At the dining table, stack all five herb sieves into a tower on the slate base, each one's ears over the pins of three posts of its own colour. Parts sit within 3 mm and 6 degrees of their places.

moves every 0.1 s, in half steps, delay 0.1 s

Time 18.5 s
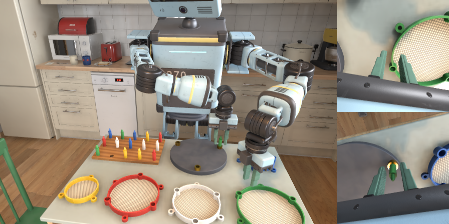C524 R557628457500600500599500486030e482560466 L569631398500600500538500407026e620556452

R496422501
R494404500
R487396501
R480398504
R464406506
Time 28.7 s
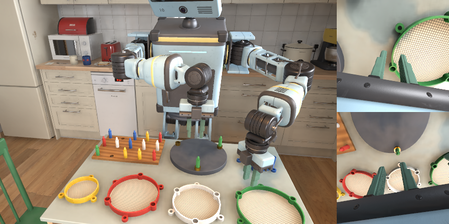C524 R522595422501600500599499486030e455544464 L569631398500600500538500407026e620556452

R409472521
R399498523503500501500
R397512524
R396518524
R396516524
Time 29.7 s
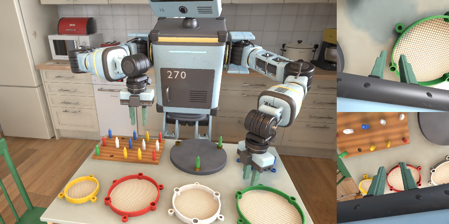C524 R469596436500600500599500486030e407547486 L569631398500600500538500407026e620556452

R398516526
R398518526
R397520524
R403532522
R412550522
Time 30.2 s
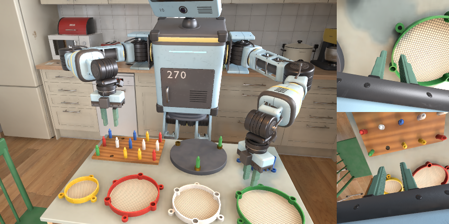C524 R441601443501600500599499486030e392549505 L569631398500600500538500407026e620556452

R431572517
R453586512
R476578505
R492558501e500512500
R500530500
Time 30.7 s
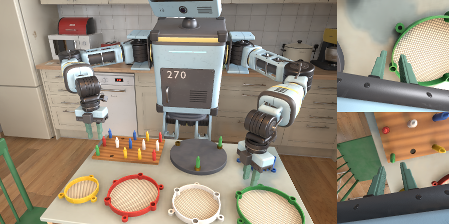C524 R428620446500600500599500486030e389555512 L569631398500600500538500407026e620556452

hold
hold
hold
R500516500
R500532500
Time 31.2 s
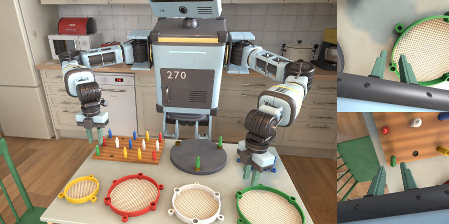C524 R428623446500600500599500486030e389556512 L569631398500600500538500407026e620556452

R500542500501498502500
R500546500
R502540499
R500528500
R500514500
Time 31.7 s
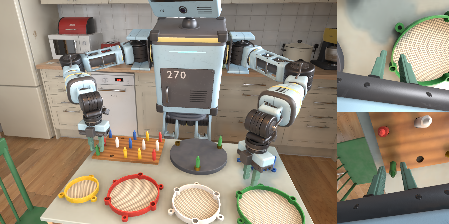C524 R428633446499600500599501487030e390560510 L569631398500600500538500407026e620556452

hold
hold
hold
R500500500500500500470
hold
hold
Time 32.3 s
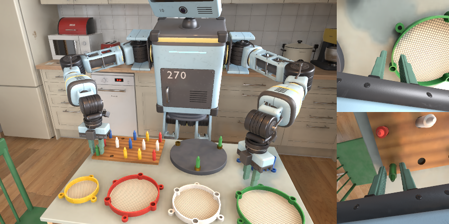C524 R428635446499600500599501486014e390560510 L569631398500600500538500407026e620556452

hold
hold
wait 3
R503480501
R510458503
R535448507
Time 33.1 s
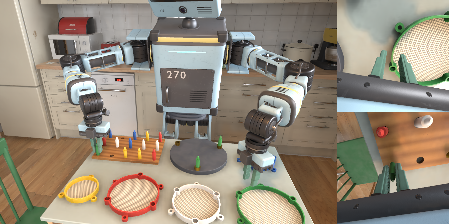C524 R429630446499600500599501487013e390559511 L569631398500600500538500407026e620556452

R566450514
R589460518
R598472519501500497500e522492459
R601478520
R601478522
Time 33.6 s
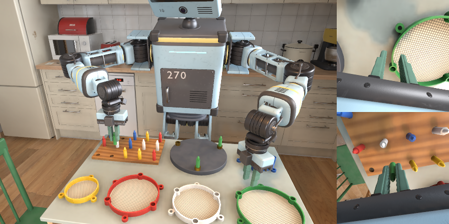C524 R452620451500600500599500487013e395556502 L569631398500600500538500407026e620556452

R601480522
R601480522
R601480522
R601480522
R601480520499502498500e568494443
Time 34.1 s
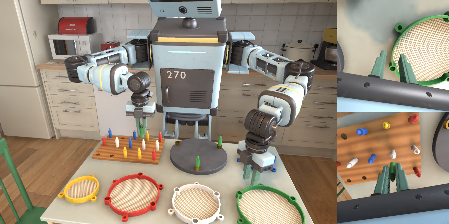C524 R479615456500600500599500486013e408557486 L569631398500600500538500407026e620556452

R601480522
R601486522
R600498523
R589520518
R573544516
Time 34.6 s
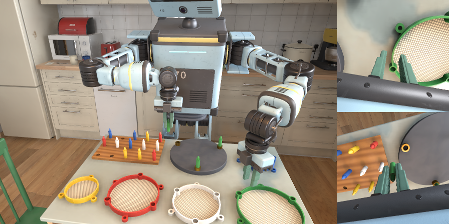C524 R506614462500600500599500486013e430558472 L569631398500600500538500407026e620556452

R543554511
R517548504
R503530501
hold
hold
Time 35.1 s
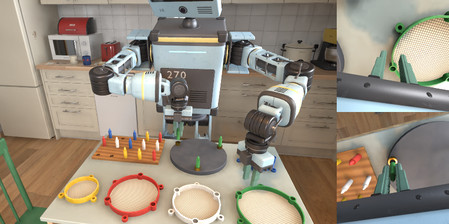C524 R512624463500600500599500486013e435564471 L569631398500600500538500407026e620556452

hold
R499506498
R499514498
R499516498
R500514500
R500514500
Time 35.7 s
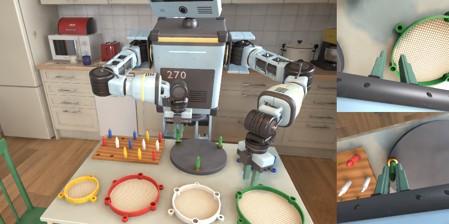C524 R512627463500600500599500486013e435566471 L569631398500600500538500407026e620556452

R500514500
R500514500
R500512500
R500508500
hold
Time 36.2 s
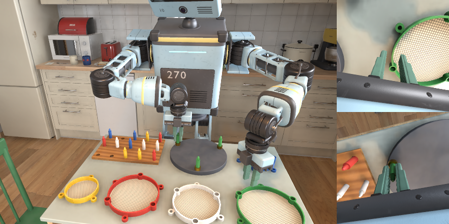C524 R512630463500600500599500486013e435568471 L569631398500600500538500407026e620556452

hold
hold
R501500502500500500517
hold
R500500500
hold
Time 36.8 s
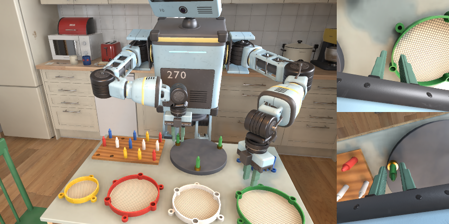C524 R512630463500600500599500486030e436568471 L569631398500600500538500407026e620556452

hold
hold
hold
R500478500
R500452500
R497424499
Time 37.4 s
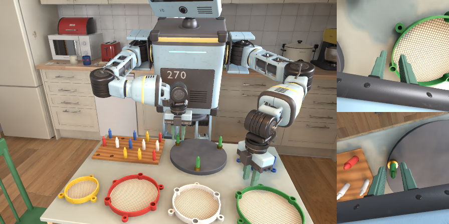C524 R512625463500600500599500486030e435565471 L569631398500600500538500407026e620556452

R493406499
R487398499
R478398500
R465404499
R448416499
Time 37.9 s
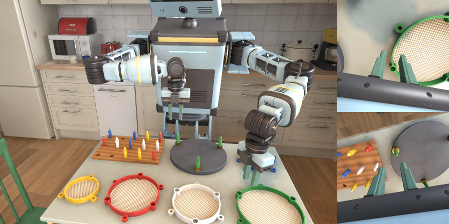C524 R507598463501600500599499486030e430551471 L569631398500600500538500407026e620556452

R426448499e434466533
R407482498
R399508500
R397522500
R399526500
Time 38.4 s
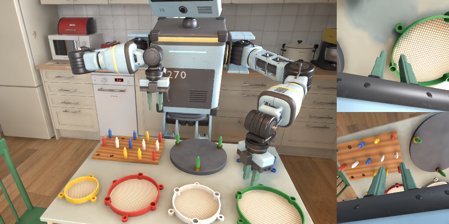C524 R483594463501600500599499486030e409549485 L569631398500600500538500407026e620556452

R399526500
R399526500
R399526500501498502500
R398526498
R399528500 L500502500
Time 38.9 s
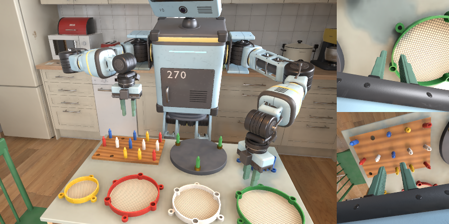C524 R455601463501600500599499487030e391552507 L569631398500600500538500407026e620556452

R400534499e462500578 L500514500
R407542498e469500568 L502526499
R422560499e479508556 L502532499
R440574500 L500532500
R463568500 L497522499
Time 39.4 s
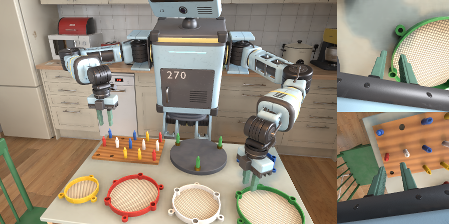C524 R432615464501600500599499487030e384554524 L569637398500600500538500407026e619559452

R486556501 L501520502
R498530501 L500510500
hold
L500500500
R500500500
L500500500500500500474
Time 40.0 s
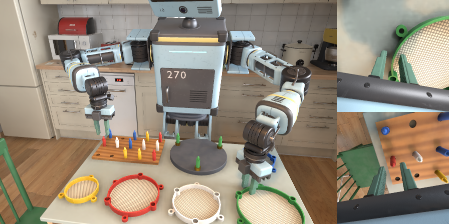C524 R430622464501600500599500487030e384556525 L569640398500600500538500407026e619560452

hold
hold
hold
hold
hold
L498474501500496500500
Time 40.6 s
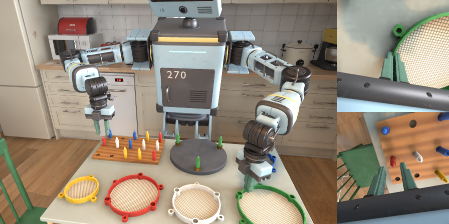C524 R430622464501600500599500487030e384556525 L569640398500600500538500407003e619560452

L493448505500492500500
L474428521500484500500
L452426543500474500500e506458498
L434440556499468498500e495462493
L425458565500466500500e484476491
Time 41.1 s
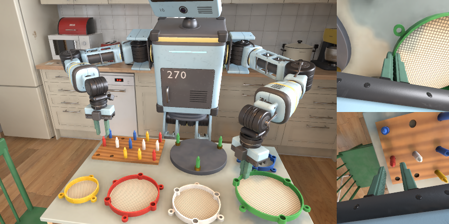C524 R430622464500600500599500487030e384556525 L562624404500600500552500414003e620551452

L421474566500464500500e477488490
L422476563500462500500e470488488
L423486565500462500500e462492487
L422480563500464500500e458490487
L423480565500464500500e454490486
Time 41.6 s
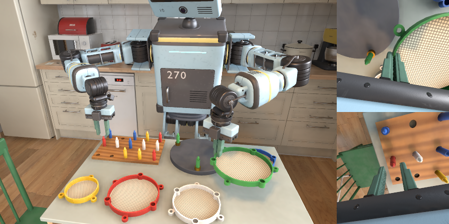C524 R430622464500600500599500487030e384556525 L541618422500600499578499437003e611548449

L423482565500462500500e447494487
L421480566500462500500e442492489
L418482569500464500500e434492490
L418490569500468500500e427496490
L421500566500472500500e427502495
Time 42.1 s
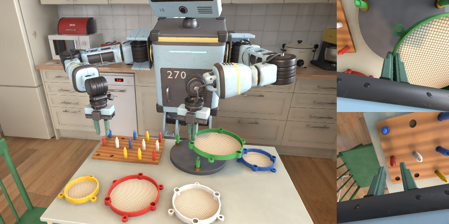C524 R430622464500600500599500487030e384556525 L520613441501600500594499467003e594547446

L443516546500478500500e445510498
L469528525499486503500
L489526511501494502500
hold
hold
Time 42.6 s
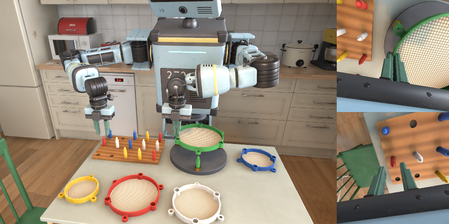C524 R430622464500600500599500487030e384556525 L509617451500600500598500481003e586550446

hold
L502502499499500498500
L502506499
L501510502501498497500
L501512502
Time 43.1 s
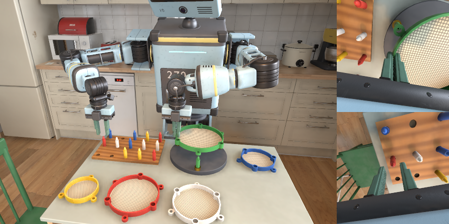C524 R430622464500600500599500487030e384556525 L510618451501600500598499481003e585550446

L500512500
L500512500
L500512500
L500512500
L500512500
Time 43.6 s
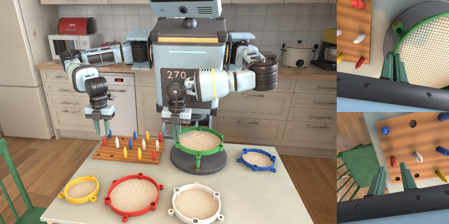C524 R430622464501600500599500487030e384556525 L509622451501600501598499481003e585552446

L502512499
hold
hold
L500500500
hold
L500500500500500500523
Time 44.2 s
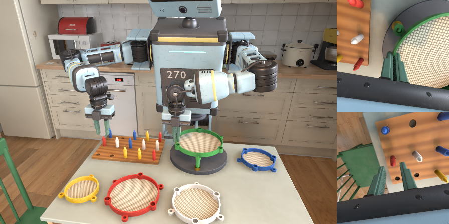C524 R430622464501600500599500487030e384556525 L510624451501600501598499481003e585553446

L500500500
hold
hold
hold
hold
L500478500
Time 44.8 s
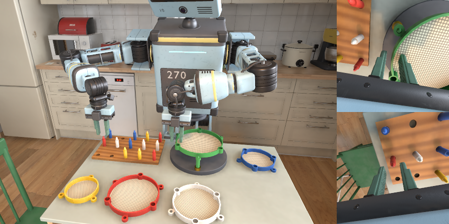C524 R430622464501600500599500487030e384556525 L510624451501600500598499481026e585553446

L506456498500498500500
L524444484498490501500
L546448471500480500500e548464500
L568466455500474500500e566472504
L581486448500472500500
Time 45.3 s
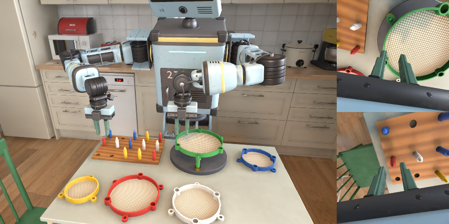C524 R430622464501600500599499487030e384556525 L519612444501600500600499494026e595546446

L584500447500468500500
L584504445500466500500
L581506448500466500500
L579506449500466500500e559498517
L577506450500466500500
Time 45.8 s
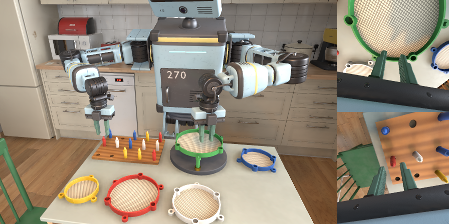C524 R430622464501600500599499487030e384556525 L541613430500600500597500525026e615546450

L575506451499466498500
L576508452499466498500
L575508451500466500500
L579506449498466501500
R500502500 L581506448498466501500e535498518
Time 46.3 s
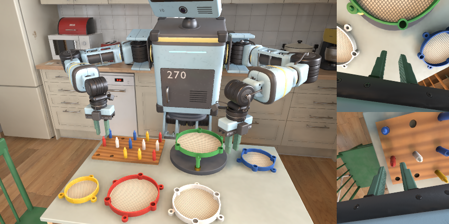C524 R430622464501600500599499487030e384556525 L561614416500600500584500555026e627548455

R499514498 L584508445500466500500e530498516
R499530498499500503500 L584508445500468500500e523502514
R500542500 L582512446500472500500e520506512
R500546500 L577514450497476499500
R501542502 L556528467499482498500
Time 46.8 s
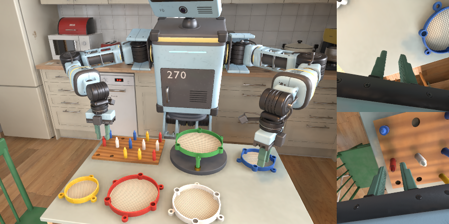C524 R430631464499600500599501486030e385559524 L583618401500600500565500576026e633549458

R500526500 L529524480500490500500
R500514500 L510518492
R500506500
hold
hold
hold
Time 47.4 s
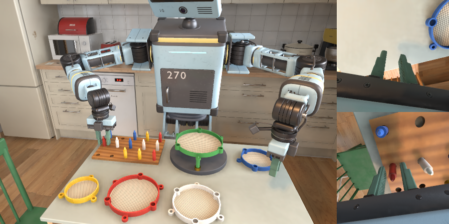C524 R430635463499600500599501486030e385561523 L587621398500600500561500579026e633551458

L500500500
R500500500500500500470
hold
hold
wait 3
R500476500
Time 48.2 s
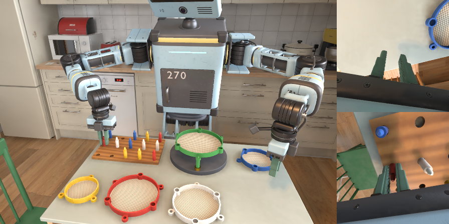C524 R430635463499600500599501486013e385561523 L587621398500600500562500579026e633551458

R502448499
R516424496
R535412490e504472479
R561422484
R582442478
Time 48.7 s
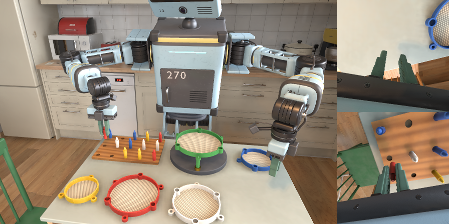C524 R435617462499600499599501486013e386555519 L587621398500600500561500579026e633550458

R599470478502500499500
R605484473
R608494474e557506411
R606494475499502498500e563504415
R606494475e569504419
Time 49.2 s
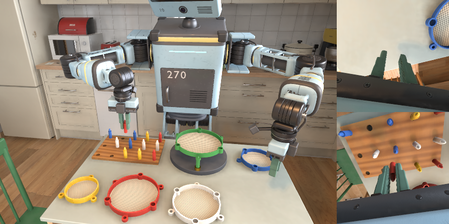C524 R463611455499600500599501486013e400557495 L587621398500600500562500579026e633551458

R608494474
R605494473
R605494473
R606494475
R606494475
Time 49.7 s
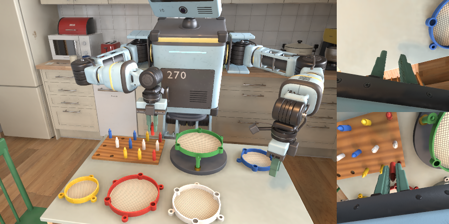C524 R491609447500600500599500486013e423558475 L587621398500600500561500579026e633551458

R605494473
R605494473
R606494475
R606496475
R606496475499500498500
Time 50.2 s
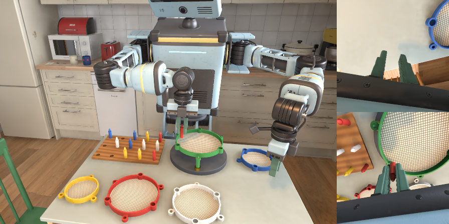C524 R520608440500600500599500486013e451557465 L587621398500600500561500579026e633551458

R605496473
R604498474
R598502476
R572512482
R542522487
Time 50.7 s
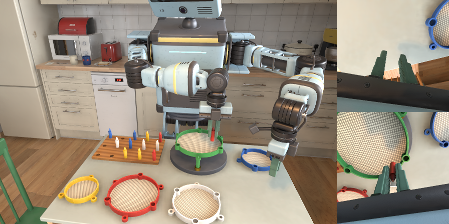C524 R548607433500600501599500486013e479555465 L587621398500600500562500579026e633551458

R517518493
hold
hold
hold
R498508501
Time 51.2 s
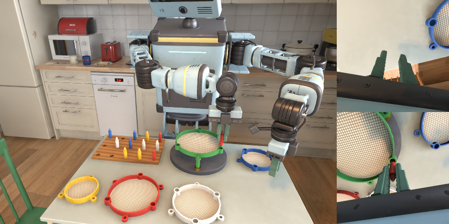C524 R551610432501600500599500486013e482556466 L587621398500600500562500579026e633551458

R498516501
R498518501
R500516500
R500514500
R500516500
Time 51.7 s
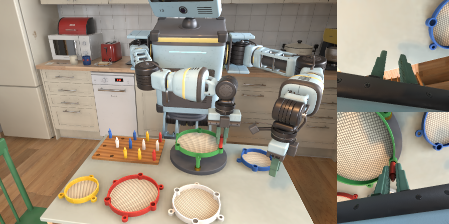C524 R551614432501600500599499486013e482559466 L587621398500600500561500579026e633551458

R500516500
R500516500
hold
hold
hold
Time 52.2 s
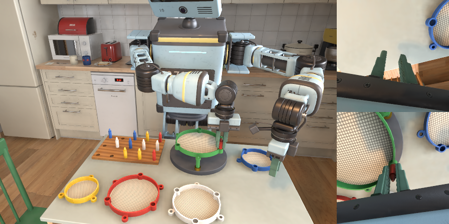C524 R551617432501600500599500486013e482560466 L587621398500600500561500579026e633551458

R500500500500500500517
hold
hold
hold
hold
hold
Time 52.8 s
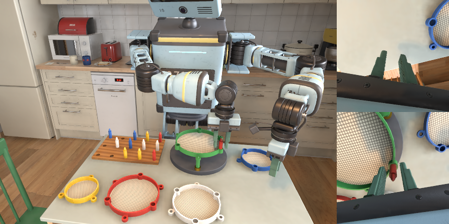C524 R551617432501600500599500486030e482560466 L587621398500600500561500579026e633551458

hold
R500474500
R500446500
R497418499
R492400501
R486392501
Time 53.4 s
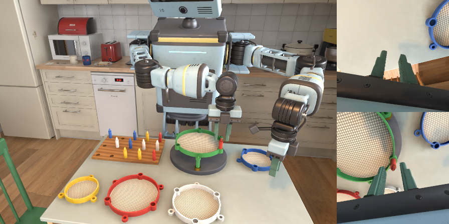C524 R551604432501600500599499486030e481551465 L587621398500600500562500579026e633551458

R475396501
R453420501
R432452503
R417502507
R410540508
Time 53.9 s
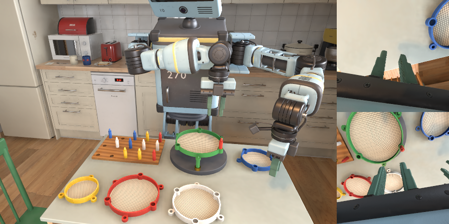C524 R539583433501600500599499486030e466543464 L587621398500600500561500579026e633551458

R408562507
R408562507
R409564509
R409564509
R409564509
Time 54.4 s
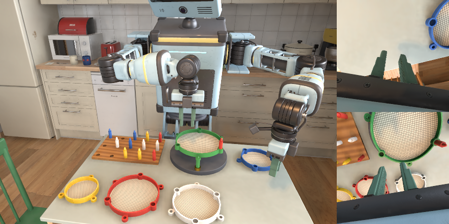C524 R514600436501600500599499486030e441554467 L587621398500600500561500579026e633551458

R408564507501498502500
R410566506
R417566507
R442558506
R467548503
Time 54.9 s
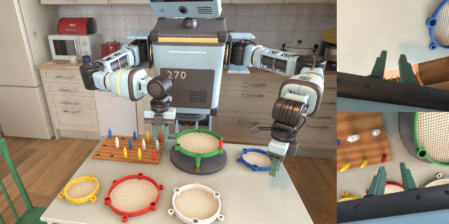C524 R490617438500600500599500486030e422562476 L587621398500600500561500579026e633551458

R486528501
R496510500
hold
hold
R500514500
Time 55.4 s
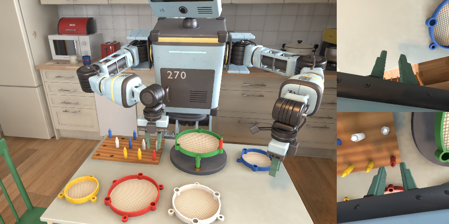C524 R487623438500600500599500487030e421564478 L587621398500600500561500579026e633551458

R500530500
R500542500
R502544499
R500540500
R500528500
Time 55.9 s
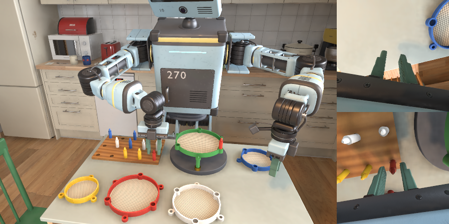C524 R487632438500600500599500486030e422569478 L587621398500600500561500579026e633551458

R500514500
hold
R500500500
hold
R500500500498500501470
hold
